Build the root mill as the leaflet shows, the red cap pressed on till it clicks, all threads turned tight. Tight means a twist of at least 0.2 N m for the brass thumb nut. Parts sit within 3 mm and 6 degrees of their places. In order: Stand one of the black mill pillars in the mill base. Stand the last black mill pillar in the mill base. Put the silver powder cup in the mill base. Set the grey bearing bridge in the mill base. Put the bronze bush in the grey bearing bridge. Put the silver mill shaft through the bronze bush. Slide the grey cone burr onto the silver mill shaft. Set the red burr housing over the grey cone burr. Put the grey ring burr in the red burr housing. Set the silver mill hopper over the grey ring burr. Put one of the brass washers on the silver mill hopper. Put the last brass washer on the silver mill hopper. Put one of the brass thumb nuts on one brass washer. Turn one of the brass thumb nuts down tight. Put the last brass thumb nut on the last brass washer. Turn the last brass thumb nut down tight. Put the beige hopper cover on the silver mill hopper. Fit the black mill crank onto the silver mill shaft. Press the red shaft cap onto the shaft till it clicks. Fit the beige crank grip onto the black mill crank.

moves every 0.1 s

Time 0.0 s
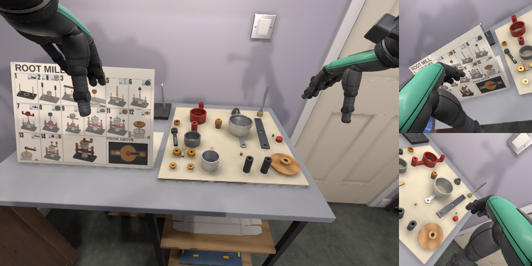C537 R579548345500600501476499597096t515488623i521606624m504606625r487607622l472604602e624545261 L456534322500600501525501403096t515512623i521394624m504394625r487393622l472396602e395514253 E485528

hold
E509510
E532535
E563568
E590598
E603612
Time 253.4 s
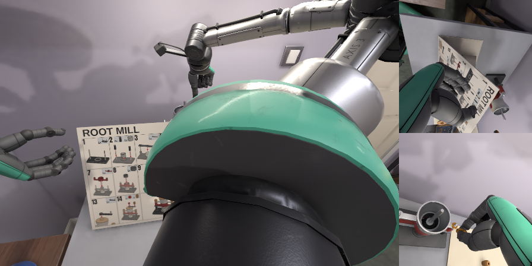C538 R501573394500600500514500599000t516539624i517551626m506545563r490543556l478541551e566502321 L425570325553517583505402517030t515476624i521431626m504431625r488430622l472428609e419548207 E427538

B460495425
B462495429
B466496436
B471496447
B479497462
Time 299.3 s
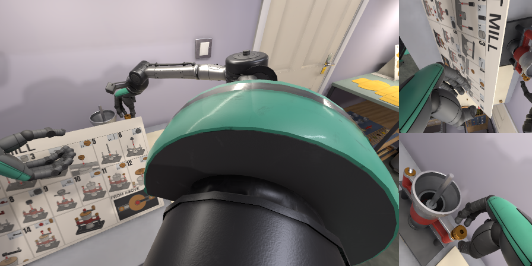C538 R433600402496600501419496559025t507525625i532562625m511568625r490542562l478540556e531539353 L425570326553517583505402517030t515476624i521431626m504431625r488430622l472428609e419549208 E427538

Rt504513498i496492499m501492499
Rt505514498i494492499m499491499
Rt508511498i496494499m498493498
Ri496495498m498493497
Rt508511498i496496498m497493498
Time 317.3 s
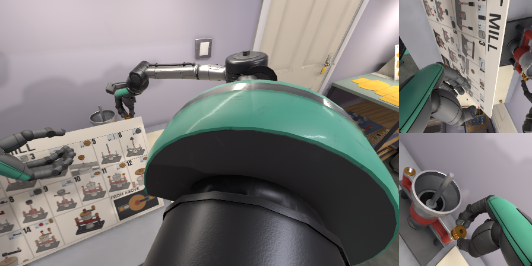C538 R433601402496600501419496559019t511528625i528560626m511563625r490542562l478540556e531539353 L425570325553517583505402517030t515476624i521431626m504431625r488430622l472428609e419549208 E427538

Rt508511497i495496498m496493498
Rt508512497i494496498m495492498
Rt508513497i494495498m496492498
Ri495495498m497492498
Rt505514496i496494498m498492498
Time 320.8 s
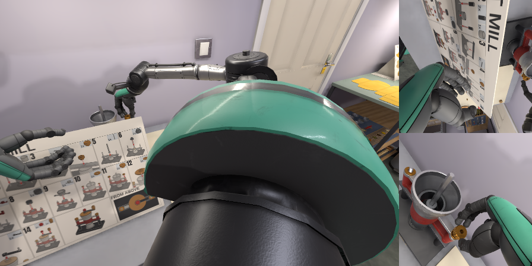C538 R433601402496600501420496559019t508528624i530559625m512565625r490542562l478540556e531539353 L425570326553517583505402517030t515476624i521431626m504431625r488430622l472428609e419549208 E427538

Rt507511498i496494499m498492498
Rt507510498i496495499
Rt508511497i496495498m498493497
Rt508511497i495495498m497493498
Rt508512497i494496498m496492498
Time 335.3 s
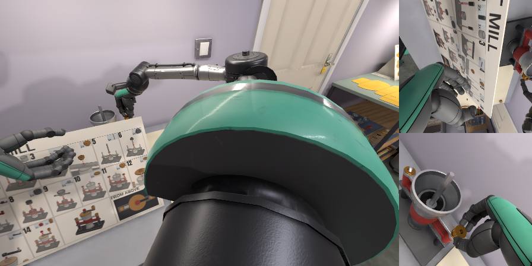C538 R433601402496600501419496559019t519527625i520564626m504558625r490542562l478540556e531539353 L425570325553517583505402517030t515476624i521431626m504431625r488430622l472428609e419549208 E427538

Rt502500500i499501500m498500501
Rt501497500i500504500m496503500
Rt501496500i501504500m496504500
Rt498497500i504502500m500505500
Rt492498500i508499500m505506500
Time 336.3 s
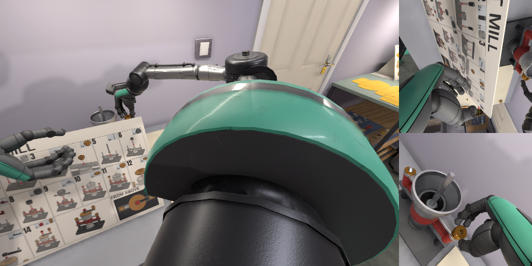C538 R433601402496600501420496559019t508528625i531559625m511564625r490542562l478540556e531539353 L425570326553517583505402517030t515476624i521431626m504431625r488430622l472428609e419549208 E427538

Rt508512498m499491498
hold
Ri496495498m498493498
Rt507511497i495496498m497493498
Rt508512497i495496498m496493498
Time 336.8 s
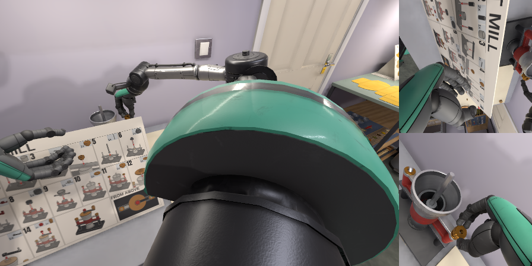C538 R433601402496600501419496559019t512527625i527561626m510562625r490542562l478540556e531539353 L425570325553517583505402517030t515476624i521431626m504431625r488430622l472428609e419549208 E427538

Rt508512496i495496498m495493498
Rt508513496i495495498m496492498
Ri495495498m497492498
Rt505514497i495494498m498492498
Rt502501500i497501500m497499500
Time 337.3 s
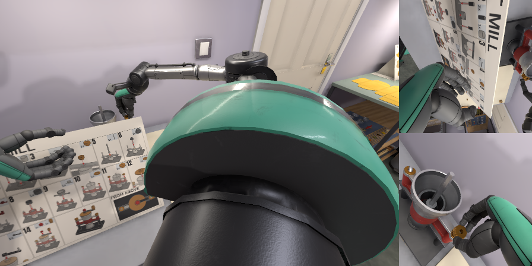C538 R433601402496600501419496559019t519526625i520564626m504558625r490542562l478540556e531539353 L425570325553517583505402517030t515476624i521431626m504431625r488430622l472428609e419549208 E427538

Rt501498500i499504500m496502500
Rt501497500i501505500m496504501
Rt500497500i503503500m498504501
Rt495498500i506500500m503506500
Rt490500500i510496500m508506500
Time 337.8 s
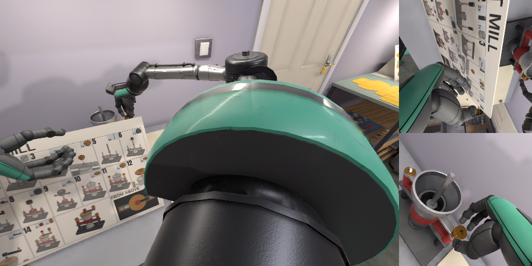C538 R433601402496600501419496559029t517522625i524568626m502564625r490542562l478540556e531539353 L425570326553517583505402517030t515476624i521431626m504431625r488430622l472428609e419549208 E427538

Rt488501500i510494500m510506500
Rt492504500i506494500m508502500
Rt498508499i500494499m504497499
Rt504513498i495492498m501492498
Rt505514497i494492498m499491498
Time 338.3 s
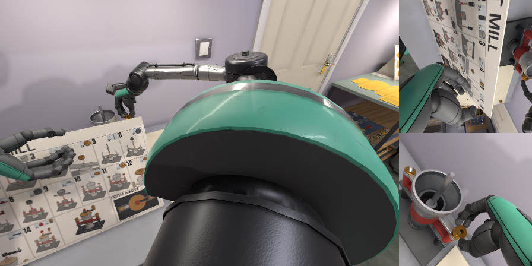C538 R433601402496600501420496559018t508528624i530559625m512564625r490542562l478540556e531539353 L425570326553517583505402517030t515476624i521431626m504431625r488430622l472428609e419549208 E427538

Rt508511498i496495499m498493498
Rm498493498
Rt508511498i496496499m497493498
Rt508512497i495496498m496493498
Rt508512497i494496498m496492498
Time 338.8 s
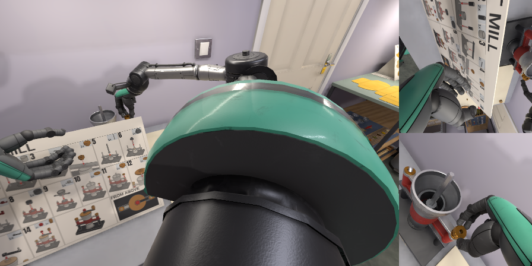C538 R433601402496600501419496559020t512527625i526561626m508562625r490542562l478540556e531539353 L425570325553517583505402517030t515476624i521431626m504431625r488430622l472428609e419549208 E427538

Rt508513496i494495498m496492498
Rt508513496i495495498m497492498
Ri496494498m497492498
Ri497494498
Rt502499500i499502500m497501501
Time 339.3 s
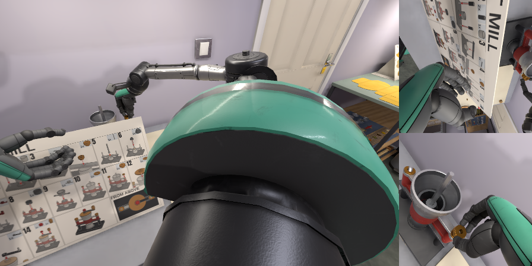C538 R433601402496600501419496559019t520527625i519564626m503557625r490542562l478540556e531539353 L425570325553517583505402517030t515476624i521431626m504431625r488430622l472428609e419549208 E427538

Rt501496500i500505500m496504501
Ri502505500m497505500
Rt497497500i505502500m501506500
Rt491499500i509498500m506507500
Rt488501500i510495500m510506500
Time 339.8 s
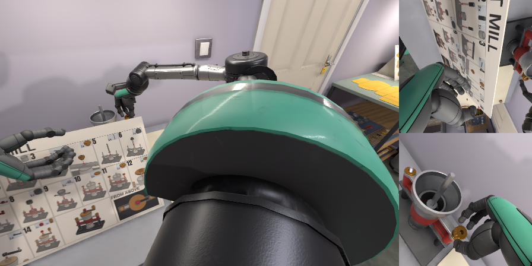C538 R433601402496600501419496559029t514522625i527567626m504566625r490542562l478540556e531539353 L425570326553517583505402517030t515476624i521431626m504431625r488430622l472428609e419549208 E427538

Rt490503500i507494500m509503500
Rt496506499i502494499m505499499
Rt502511499i497492499m502494499
Rt505514498i495491499m499491499
Rt508511498i496494499m499492498
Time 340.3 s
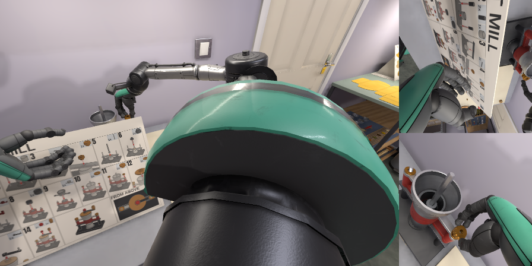C538 R433601402496600501420496559018t508529624i530559626m512564625r490542562l478540556e531539353 L425570326553517583505402517030t515476624i521431626m504431625r488430622l472428609e419549208 E427538

Ri496495498m498493498
Rt508511498i496495498
Rt508511497i495496498m496493498
R500500499t508512497i495496498m496493498
Rt508512497i494495498m496492498
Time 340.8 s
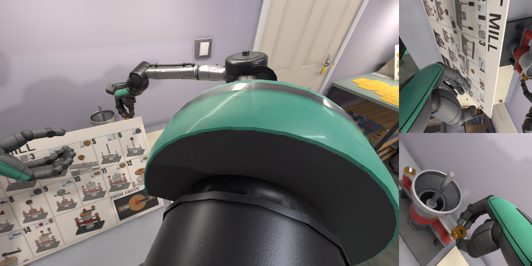C538 R433601402496600501419496559020t514527625i526562626m508562625r490542562l478540556e531539353 L425570325553517583505402517030t515476624i521431626m504431625r488430622l472428609e419549208 E427538

Rt507513497i494495498m496492498
Rt507513497i495494498m497492498
Rt505514496i496494498m498492498
Rt502500500i498501500m498500501
Rt501497500i500504500m496503501
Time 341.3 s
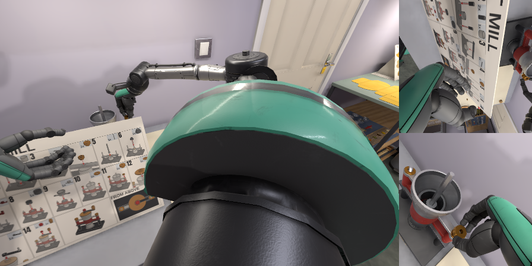C538 R433601402496600501419496559021t520526625i519565626m503559626r490542562l478540556e531539353 L425570325553517583505402517030t515476624i521431626m504431625r488430622l472428609e419549208 E427538

Rt501496500i501505500m496504500
Rt498497500i503503500m499504500
Rt493498500i507499500m504506500
Rt489500500i510495500m509506500
Rt488501500i510494500m510505500
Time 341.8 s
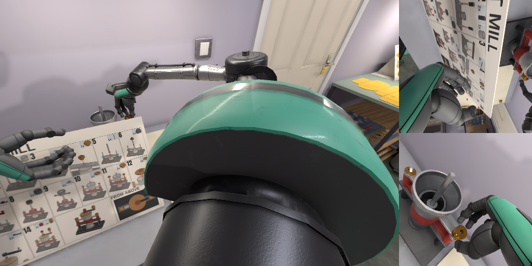C538 R433601402496600501419496559029t511523625i529565626m507567626r490542562l478540556e531539353 L425570325553517583505402517030t515476624i521431626m504431625r488430622l472428609e419549208 E427538

Rt493504499i505494499m507501499
Rt500509499i499493499m503496499
Rt505514498i495492498m500492498
Rt505514498i495492499m499492499
Rt507511498i496495499m498493498
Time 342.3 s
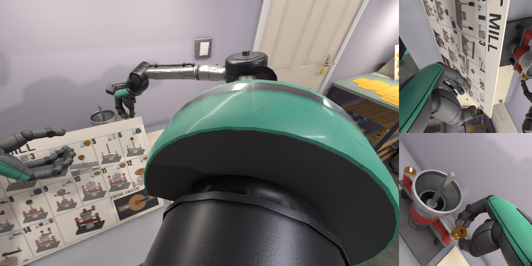C538 R433601402496600501420496559018t508529625i530559626m512564625r490542562l478540556e531539353 L425570326553517583505402517030t515476624i521431626m504431625r488430622l472428609e419549208 E427538

Rt508511498m498493498
Rt508511497i495496498m497493498
Rt508511497i495496498m496492498
Rt509512497i494496498m495492498
Ri494496498m496492498
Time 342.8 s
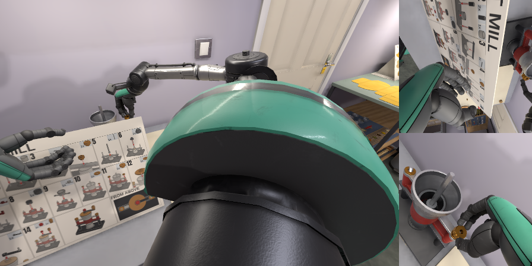C538 R433601402496600501419496559020t515527625i524562626m507561625r490542562l478540556e531539353 L425570326553517583505402517030t515476624i521431626m504431625r488430622l472428609e419549208 E427538

Rt507513497i495495498m497492498
Rt506514496i496494498m498492498
Ri497494498
Rt502499499i499503499m497502500
Rt501496500i501505500m495504501
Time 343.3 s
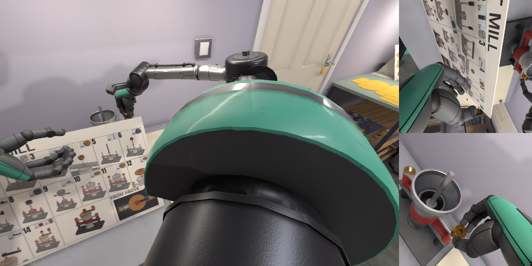C538 R433601402496600501419496559021t520526624i519566625m502559625r490542562l478540556e531539353 L425570325553517583505402517030t515476624i521431626m504431625r488430622l472428609e419549208 E427538

Rt500496500i502504500m497505500
Rt495497500i505501500m501506500
Rt490499500i509497500m507506500
Rt488501500i510495500m510506500
Rt491503500i507494500m509503500
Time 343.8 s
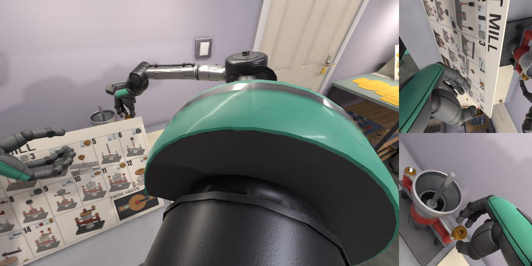C538 R433601402496600501419496559028t509523625i531564626m509568625r490542562l478540556e531539353 L425570325553517583505402517030t515476624i521431626m504431625r488430622l472428609e419549208 E427538

Rt497507499i501494499m505498499
R500500500t503512499i496492499m501493499
Rt505514498i495491499m499491499
Rt508511498i496494499m498492498
hold
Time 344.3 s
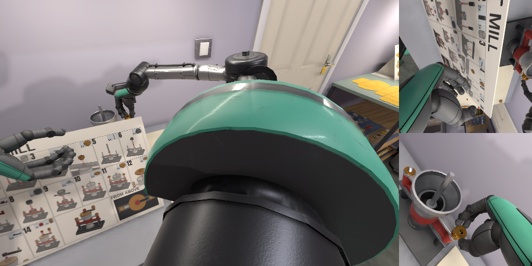C538 R433601402496600501420496559018t509528625i529559626m511563625r490542562l478540556e531539353 L425570326553517583505402517030t515476624i521431626m504431625r488430622l472428609e419549208 E427538

Rt508511498i496496498m497493498
Rt508511497i495496498m497493498
Rt509512497i494496498m496493498
Rt509512497i494496498m496492498
Rt508513497i495495498m496492498
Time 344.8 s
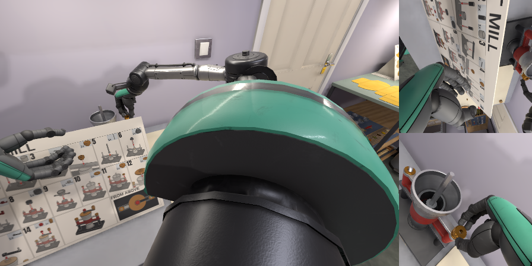C538 R433601402496600501419496559020t516527625i523563626m506561625r490542562l478540556e530539353 L425570325553517583505402517030t515476624i521431626m504431625r488430622l472428609e419549208 E427538

Rt507514496i496494498m497492498
Ri497494498m498492498
Rt502500500i498501500m497500501
Rt501496500i500504500m496503500
Rt501496500i501504500m496504500
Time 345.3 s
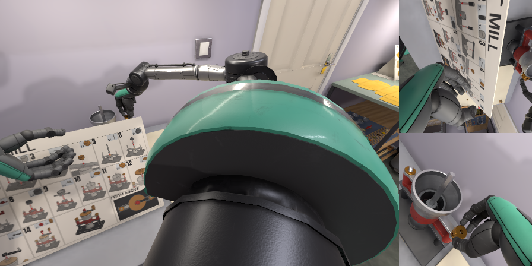C538 R433601402496600501419496559024t520525625i520566626m501560625r490542562l478540556e531539353 L425570326553517583505402517030t515476624i521431626m504431625r488430622l472428609e419549208 E427538

Rt497497500i504502500m500505500
Rt492498500i508499500m505506500
Rt488500500i510496500m510506500
Rt489502500i509495500m510505500
Rt495505499i503494499m506500499
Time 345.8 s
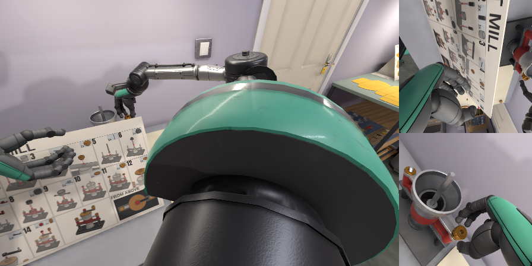C538 R433601402496600501419496559027t507524625i532564626m510568625r490542562l478540556e530539353 L425570326553517583505402517030t515476624i521431626m504431625r488430622l472428609e419549208 E427538

Rt501511499i498492499m502495499
Rt505514498i495491499m500491499
Rt508512498i495494499m499491498
hold
Rt507511498i496495498m498493498
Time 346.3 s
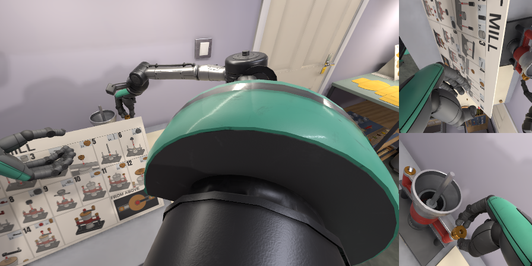C538 R433601402496600501419496559018t510528625i529559626m512563625r490542562l478540556e531539353 L425570326553517583505402517030t515476624i521431626m504431625r488430622l472428609e419549208 E427538

Rt507511497i496496498m497493498
Rt508512497i495496498m496493498
Rt508512497i494496498m495492498
Rt508513497i494496498m496492498
Ri495495498m497492498
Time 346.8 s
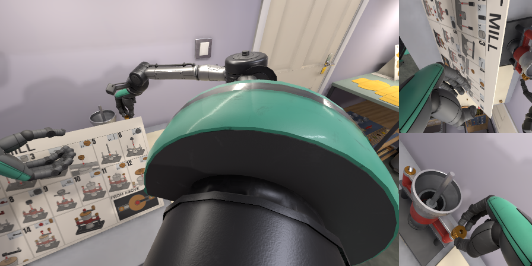C538 R433601402496600501419496559020t517527625i522563626m506560625r490542562l478540556e530539353 L425570326553517583505402517030t515476624i521431626m504431625r488430622l472428609e419549208 E427538

Rt506514496i496494498m498492498
Rt502501499i498501500m497499500
Rt502498499i499503500m496502500
Rt501496500i501505500m496504501
Rt499497500i503503500m498504500
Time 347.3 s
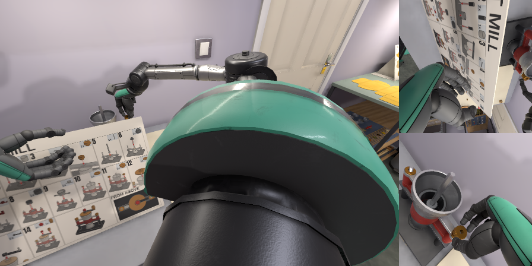C538 R433601402496600501419496559026t520523625i520568626m500561626r490542562l478540556e531539353 L425570326553517583505402517030t515476624i521431626m504431625r488430622l472428609e419549208 E427538

Rt494498500i506501500m503506500
Rt489500500i509497500m508506500
Rt488502500i510494500m510506500
Rt492504500i506494500m508502500
Rt499508499i500493499m504497499
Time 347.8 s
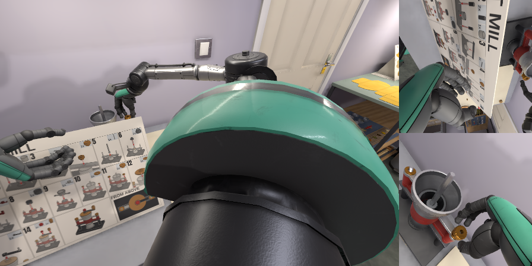C538 R433601402496600501419496559025t507525625i532562626m511568625r490542562l478540556e531539353 L425570326553517583505402517030t515476624i521431626m504431625r488430622l472428609e419549208 E427538

Rt504513498i496492498m501492498
Rt506514497i495492498m499491498
Rt508511498i496495499m498493498
Ri496495499m498493498
Rt508511498i495496498m497493498
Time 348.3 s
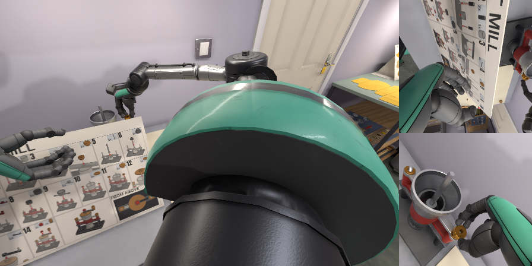C538 R433601402496600501419496559018t510528625i529560626m511563625r490542562l478540556e531539353 L425570325553517583505402517030t515476624i521431626m504431625r488430622l472428609e419549208 E427538

Rt508511497i495496498m496493498
Rt509512497i494496498m496493498
Ri495495498m496492498
Rt508513496i495495498m497492498
Ri496494498m497492498
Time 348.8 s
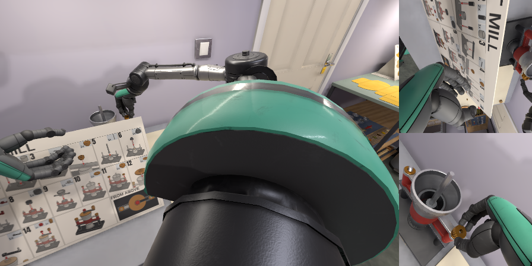C538 R433601402496600501419496559019t517527625i522563626m505559625r490542562l478540556e530539353 L425570325553517583505402517030t515476624i521431626m504431625r488430622l472428609e419549208 E427538

Ri497494498
Rt502499500i499502500m497501501
Rt502496500i500505500m496504501
Rt501496500i501505500m497505501
Rt497497500i504502500m501506500
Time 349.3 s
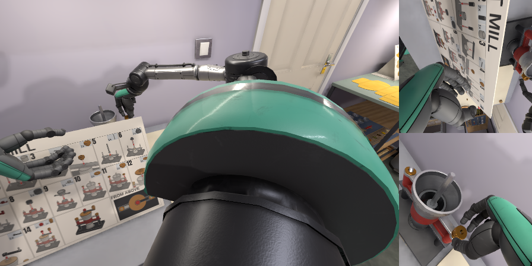C538 R433601402496600501419496559027t520523624i521568626m500562626r490542562l478540556e531539353 L425570326553517583505402517030t515476624i521431626m504431625r488430622l472428609e419549208 E427538

Rt491499500i509498500m506506500
Rt488501500i510495500m510506500
Rt490503500i508494500m509504500
Rt496506499i502494499m505499499
Rt502511499i497492499m502494499
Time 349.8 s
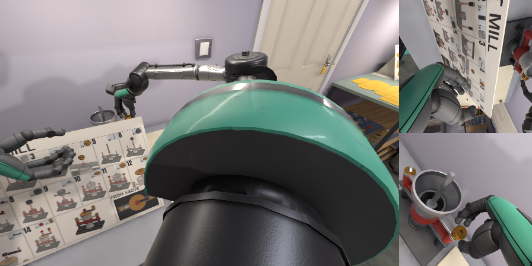C538 R433601402496600501419496559022t507527624i531561625m511567625r490542562l478540556e531539353 L425570326553517583505402517030t515476624i521431626m504431625r488430622l472428609e419549208 E427538

Rt505514498i495491498m500491498
Rt508512498i496494499m499492498
Ri496495499m498493498
Rt508511498m497493498
Rt508511497i495495498m496493498
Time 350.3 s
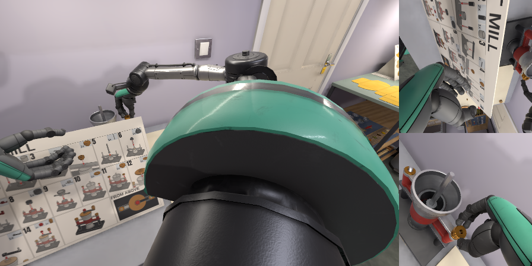C538 R433601402496600501419496559019t511528625i528560626m510563625r490542562l478540556e531539353 L425570325553517583505402517030t515476624i521431626m504431625r488430622l472428609e419549208 E427538

Rt508512497i494495498m496492498
Rt508512497i494496498m496492498
Rt507513497i495495498m496492498
Rt506514497i495494498m497492498
Rt505514496i496494498
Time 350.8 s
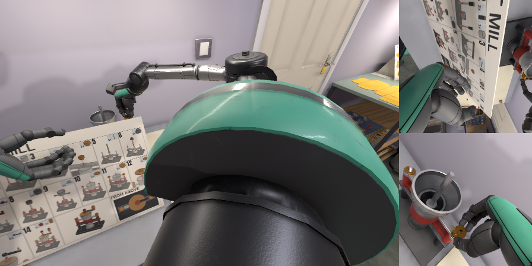C538 R433601402496600501419496559019t519527625i521563626m504558625r490542562l478540556e530539353 L425570325553517583505402517030t515476624i521431626m504431625r488430622l472428609e419549208 E427538

Rt502500499i498501499m498500500
Rt501497499i500504499m496503500
Rt501496500i501505500m496504501
Rt499497500i503503500m499504500
Rt493498500i507499500m504506500
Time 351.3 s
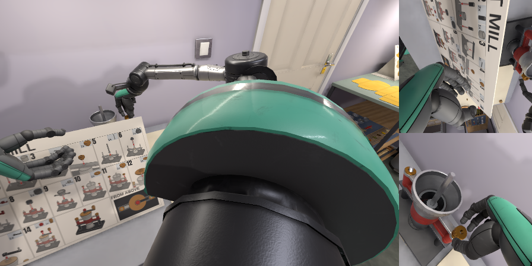C538 R433601402496600501419496559028t519523624i522568626m501562625r490542562l478540556e531539353 L425570326553517583505402517030t515476624i521431626m504431625r488430622l472428609e419549208 E427538

Rt489500500i510496500m509506500
Rt488502500i510494500m510505500
Rt493504500i505494500m507501500
Rt500509499i499493499m503496499
Rt505514498i495492498m500492498
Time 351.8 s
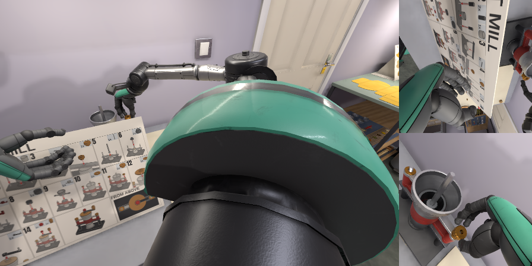C538 R433601402496600501420496559020t508527624i531559625m512565625r490542562l478540556e531539353 L425570326553517583505402517030t515476624i521431626m504431625r488430622l472428609e419549208 E427538

Rt505514498i495492499m499492499
R500500500t507511498i496495499m498493498
Rt508511498i496495499m498493498
Ri495496498m497493497
Rt508511497i495496498m496493498
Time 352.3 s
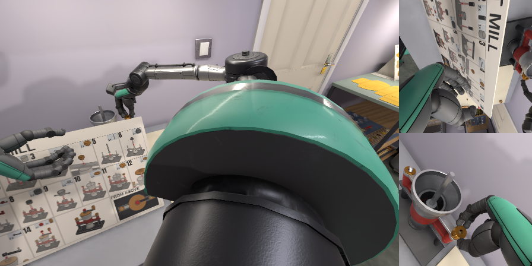C538 R433601402496600501419496559019t511527625i527560626m510563625r490542562l478540556e531539353 L425570326553517583505402517030t515476624i521431626m504431625r488430622l472428609e419549208 E427538

Rt509512497i494496498m495492498
Ri494496498m496492498
Rt507513496i495495498m497492498
Rt506514496i496494498m498492498
hold
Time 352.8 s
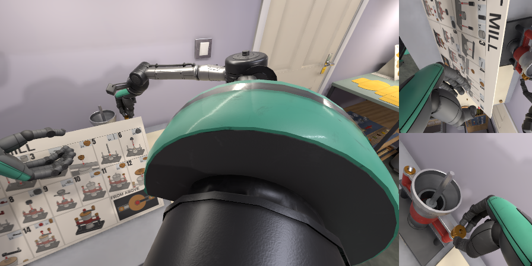C538 R433601402496600501419496559019t519527625i520564626m504557625r490542562l478540556e530539353 L425570325553517583505402517030t515476624i521431626m504431625r488430622l472428609e419549208 E427538

Rt501508498i499496499m499498500
Rt500500499i500502499m497502500
Rt501496500i501505500m495505501
Rt500496500m497505500
Rt499497500i503502500m500504500
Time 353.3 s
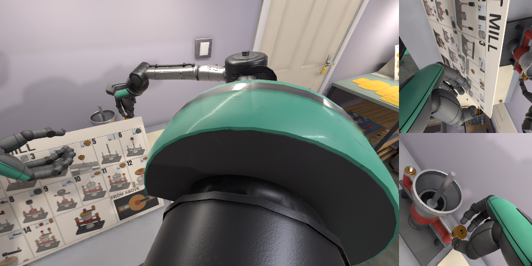C538 R433602402496600501419496559027t520523624i520568626m499562625r490542562l478540556e531539353 L425570326553517583505402517030t515476624i521431626m504431625r488430622l472428609e419549208 E427538

Rt496498500i504500500m503503500
Rt496499500i504499500m503503500
Rt501500500i499500500m499500500
Rt499501500i499502500m501503500r500499501l500500501
Rt498501500i500503500m504506500r499500502l500500502
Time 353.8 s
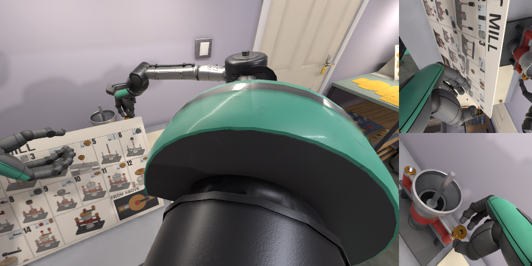C538 R433601402496600501420496559030t517522624i523569626m502566625r490542563l478540556e531539353 L425570326553517583505402517030t515476624i521431626m504431625r488430622l472428609e419549208 E427538

Ri501502500
Rt499506500i501494500m503496500r500499503l501499503
Ri500494500m501496500
Rt500505500i500494500m501495500
Rt499500500i500494500m500495500
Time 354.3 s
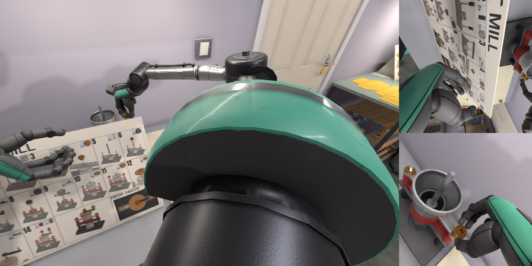C538 R433601402496600501420496559023t515526625i524564626m506564625r490541566l479539559e530539353 L425570326553517583505402517030t515476624i521431626m504431625r488430622l472428609e419549208 E427538

Ri500498500
Rm500495500
Rt500505499i499496499m500499500
Rt501510498i499494499m500498499r500500498l500500499
Rt501511497i499494498m500498498r500500497l501500497
Rt501511498i499494498m500497498r500500497
